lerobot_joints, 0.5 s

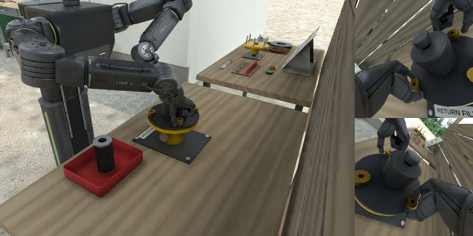R joints 92 31 -102 81 114 -49 -38, 567 -55 137, -1 -2 -100, 22 98 -2, 18, tips 12 18 104, 12 61 105, 5 36 61, -8 33 53, -18 32 48. L joints 114 16 -124 121 68 -81 137, 450 60 136, 0 -1 -100, -87 -49 1, 18, tips 12 -18 104, 13 -62 106, 5 -36 60, -8 -34 54, -18 -33 49. Torso joints 757. Base. Camera 906 -682 572, -42 75 -51, 86 51 4
{"right_j1.pos": 91.6, "right_j2.pos": 31.4, "right_j3.pos": -101.6, "right_j4.pos": 81.1, "right_j5.pos": 114.3, "right_j6.pos": -49.2, "right_j7.pos": -37.7, "right_grip.pos": 23, "right_thumb_x.pos": 12.3, "right_thumb_y.pos": 17.6, "right_thumb_z.pos": 104.2, "right_index_x.pos": 12.2, "right_index_y.pos": 61.2, "right_index_z.pos": 105.2, "right_middle_x.pos": 5.5, "right_middle_y.pos": 36.1, "right_middle_z.pos": 61.1, "right_ring_x.pos": -8.0, "right_ring_y.pos": 33.3, "right_ring_z.pos": 53.3, "right_little_x.pos": -17.5, "right_little_y.pos": 32.4, "right_little_z.pos": 48.3, "left_j1.pos": 113.6, "left_j2.pos": 15.8, "left_j3.pos": -123.7, "left_j4.pos": 121.1, "left_j5.pos": 68.2, "left_j6.pos": -80.8, "left_j7.pos": 137.0, "left_grip.pos": 23, "left_thumb_x.pos": 12.3, "left_thumb_y.pos": -17.9, "left_thumb_z.pos": 104.4, "left_index_x.pos": 12.9, "left_index_y.pos": -61.9, "left_index_z.pos": 105.7, "left_middle_x.pos": 5.3, "left_middle_y.pos": -36.1, "left_middle_z.pos": 60.5, "left_ring_x.pos": -8.1, "left_ring_y.pos": -33.5, "left_ring_z.pos": 53.8, "left_little_x.pos": -18.2, "left_little_y.pos": -32.6, "left_little_z.pos": 49.0, "t1.pos": 757.0, "forward.pos": 0.0, "left.pos": 0.0, "turn_left.pos": 0.0}

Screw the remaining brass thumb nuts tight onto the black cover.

{"right_j1.pos": 91.5, "right_j2.pos": 31.1, "right_j3.pos": -101.6, "right_j4.pos": 80.2, "right_j5.pos": 117.5, "right_j6.pos": -50.1, "right_j7.pos": -43.2, "right_grip.pos": 0, "right_thumb_x.pos": 12.9, "right_thumb_y.pos": 27.1, "right_thumb_z.pos": 103.3, "right_index_x.pos": 13.6, "right_index_y.pos": 50.3, "right_index_z.pos": 104.0, "right_middle_x.pos": 5.5, "right_middle_y.pos": 36.5, "right_middle_z.pos": 61.0, "right_ring_x.pos": -8.0, "right_ring_y.pos": 33.9, "right_ring_z.pos": 54.3, "right_little_x.pos": -17.7, "right_little_y.pos": 32.9, "right_little_z.pos": 48.9, "left_j1.pos": 125.2, "left_j2.pos": 5.6, "left_j3.pos": -134.5, "left_j4.pos": 120.1, "left_j5.pos": 77.2, "left_j6.pos": -68.0, "left_j7.pos": 143.4, "left_grip.pos": 0, "left_thumb_x.pos": 13.6, "left_thumb_y.pos": -31.9, "left_thumb_z.pos": 101.5, "left_index_x.pos": 14.3, "left_index_y.pos": -45.3, "left_index_z.pos": 101.9, "left_middle_x.pos": 5.3, "left_middle_y.pos": -36.2, "left_middle_z.pos": 60.3, "left_ring_x.pos": -8.1, "left_ring_y.pos": -34.0, "left_ring_z.pos": 53.5, "left_little_x.pos": -17.7, "left_little_y.pos": -32.8, "left_little_z.pos": 48.3, "t1.pos": 756.6, "forward.pos": 0.0, "left.pos": -0.1, "turn_left.pos": 0.0}
